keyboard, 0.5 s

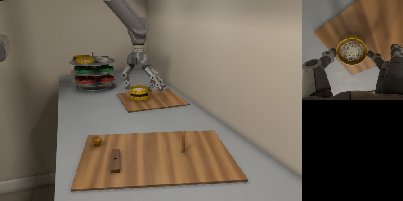R -60 362 1250, 0 100 0, 97 0 -25, 91, tips 0 -60 176, 30 113 166, 0 54 178, -30 114 165. Base. Camera 434, 0 33 94, 100 1 0

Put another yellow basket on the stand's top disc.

> a33 r71 w57 e1 x15 index 0 -4 2 ring 0 -3 2
